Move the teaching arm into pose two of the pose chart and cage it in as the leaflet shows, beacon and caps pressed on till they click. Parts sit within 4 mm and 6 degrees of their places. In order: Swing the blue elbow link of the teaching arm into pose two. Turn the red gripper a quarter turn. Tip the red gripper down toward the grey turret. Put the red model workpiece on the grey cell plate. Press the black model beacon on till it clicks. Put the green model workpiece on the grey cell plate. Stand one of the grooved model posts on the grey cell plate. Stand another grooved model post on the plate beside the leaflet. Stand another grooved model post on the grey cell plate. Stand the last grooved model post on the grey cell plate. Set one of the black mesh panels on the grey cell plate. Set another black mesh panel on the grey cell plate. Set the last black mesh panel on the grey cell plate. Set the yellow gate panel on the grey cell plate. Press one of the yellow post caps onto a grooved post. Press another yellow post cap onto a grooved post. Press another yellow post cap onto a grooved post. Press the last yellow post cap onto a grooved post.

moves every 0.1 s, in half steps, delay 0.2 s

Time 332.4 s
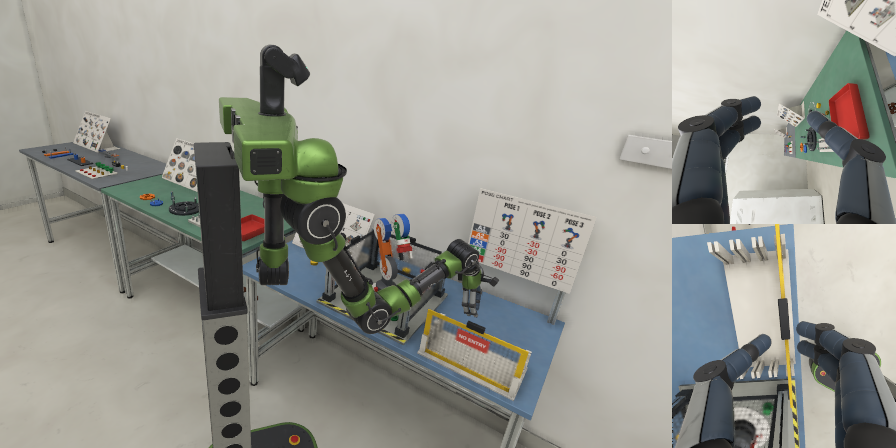C524 R629694532521597485442500419027t500478645i512521647m488521647e535668488 L444662682489507599501600493050t500534646i512467646m488468646e459679551

R504520495
R510542491
R513560488
R513562488
R512558490
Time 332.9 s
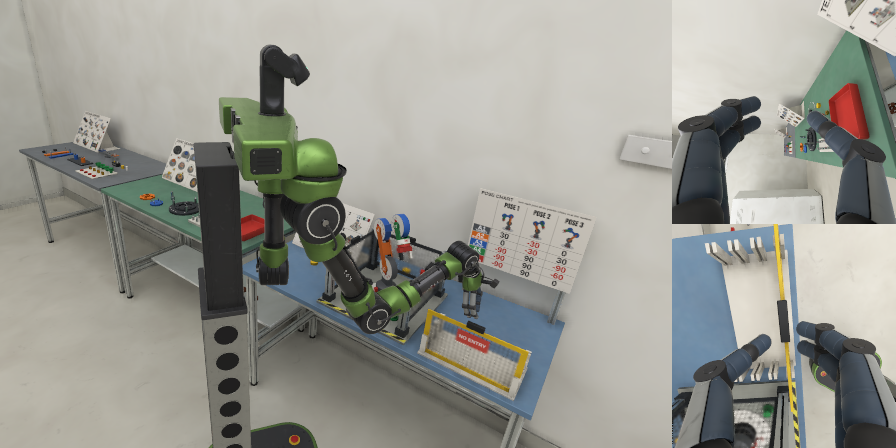C524 R630698532521597485442500419027t500478645i512521647m488521647e535669487 L444662682489507599501600493050t500534646i512467646m488468646e459679551

R510550491
R505534491
R502518494
hold
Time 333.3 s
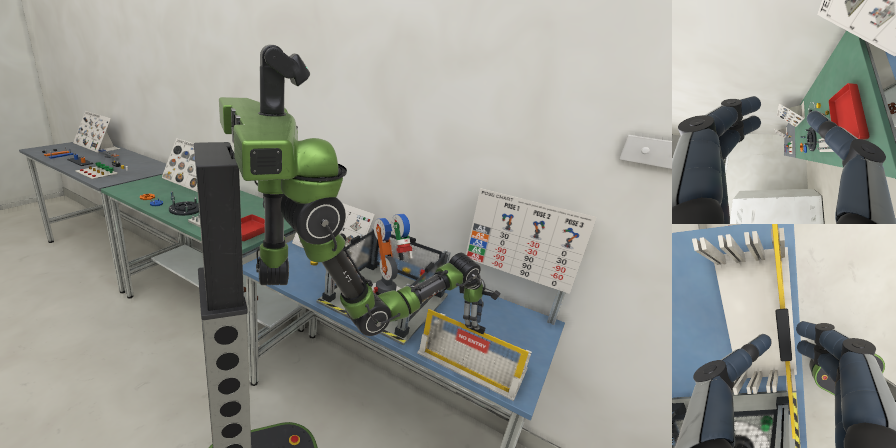C524 R632707530521597485442500419027t500478645i512521647m488521647e534669486 L444662682489507599501600493050t500534646i512467646m488468646e459679551

Rt500504500i500496500m500495500
Rt500505500i500495500
Rt500505500m500494500
Rt500505500i500495500m500494500
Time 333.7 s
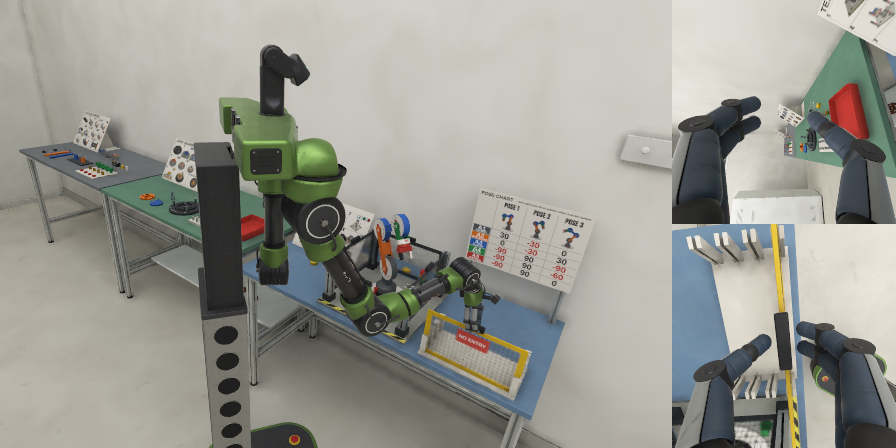C524 R633709530521597485442500419024t500479645i512520647m488520647e534669486 L444662682489507599501600493050t500534646i512467646m488468646e459679551

Rt500505500i500495500m500494500
Rt500505500i500495500m500494500
Rt500502500i500495500m500499500
Ri500499500m500498499
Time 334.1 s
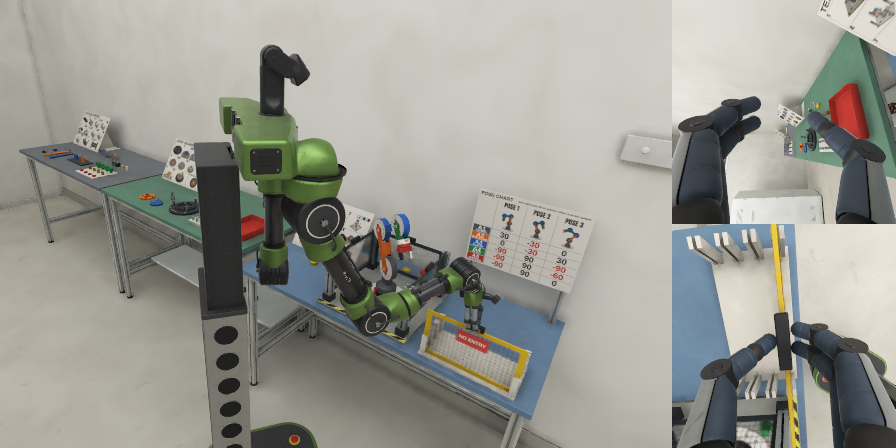C524 R633709530521597485442500419012t500485646i512514647m488514647e534669486 L444662682489507599501600493050t500534646i512467646m488468646e459679551

Rt500513494i500491496m500488495
Rt500525486i500482491m500479490
R498496499t500533479i500474486m500472485
R498484499t500531480i500475487m500473486
R498468499t500530481
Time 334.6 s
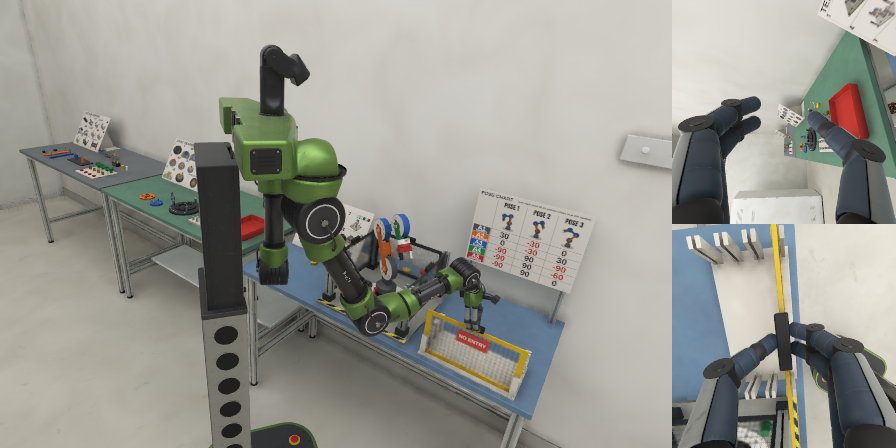C524 R633709530521597485442500419008t500487644i512512646m488512647e534669486 L444662682489507599501600493050t500534646i512467646m488468646e459679551

R498442499t500530482
R498420499
R498398499
R498384499
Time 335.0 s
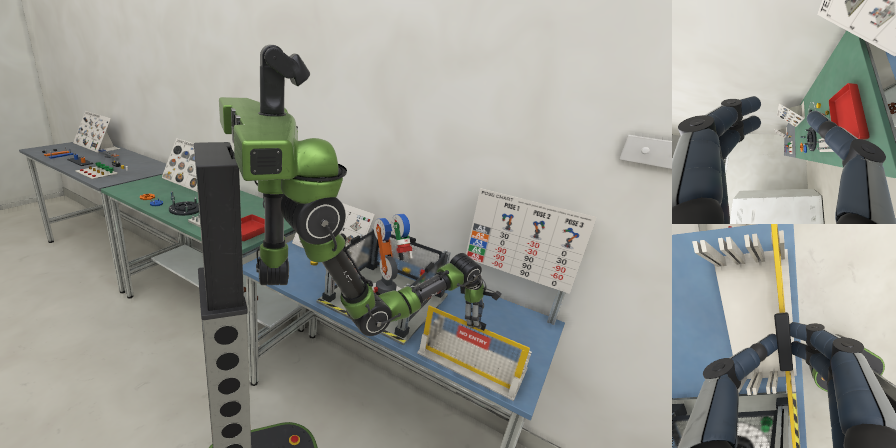C524 R632702530521597485442500419007t500488644i512512646m488512647e535668486 L444662682489507599501600493050t500534646i512467646m488468646e459679551

R499376497
R499374497
R499372497
R496372499
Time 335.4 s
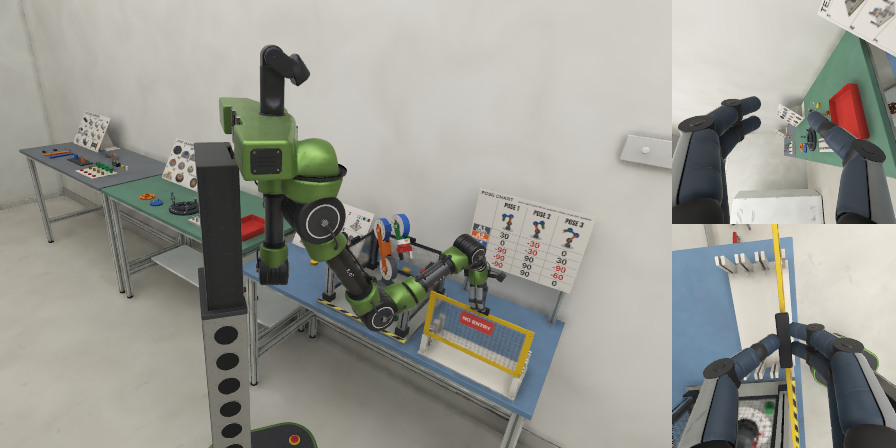C524 R633683530521597485442500419007t500488644i512512646m488512647e540665489 L444662682489507599501600493050t500534646i512467646m488468646e459679551

R496372499
R496374499
R499388497
R499408497
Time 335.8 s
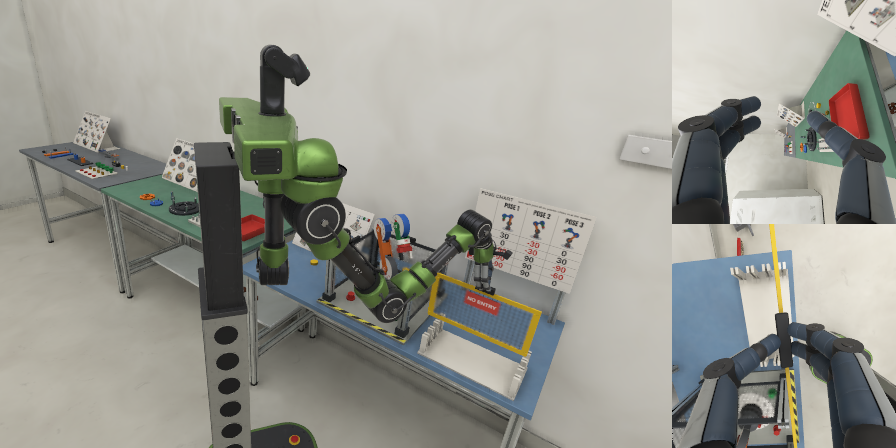C524 R633663530521597485442500419007t500488644i512512646m488512647e547659492 L444662682489507599501600493050t500534646i512467646m488468646e459679551

R499440497
hold
hold
hold
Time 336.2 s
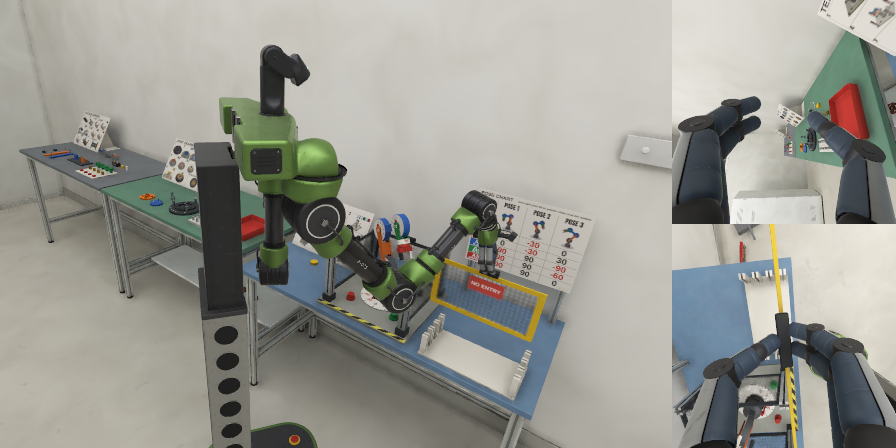C524 R633652530521597485442500419007t500488644i512512646m488512647e552654495 L444662682489507599501600493050t500534646i512467646m488468646e459679551

hold
hold
R496486475498506499500
R497476450497510501500
R496462418497518503500
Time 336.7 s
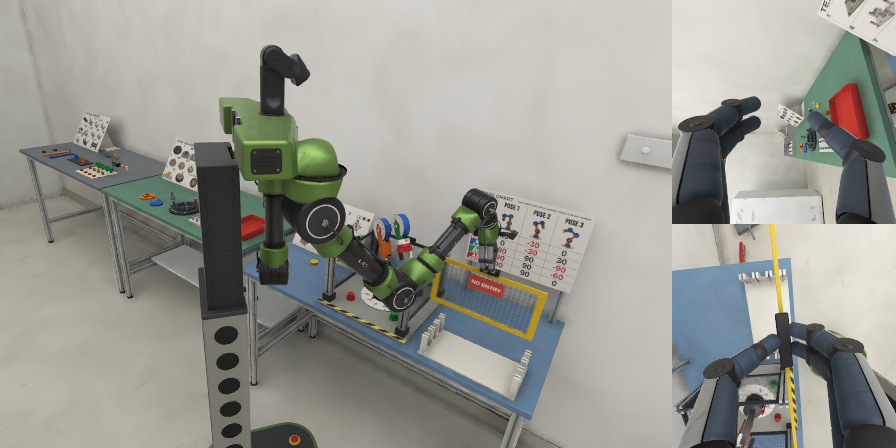C524 R633651529521597485441500419007t500488644i512512646m488512647e552654495 L444662682489507599501600493050t500534646i512467646m488468646e459679551

R495452396495522502500t500529483i500474486m500472485
R494446381495526502500
R493444378495528502500
R492450393497524503500
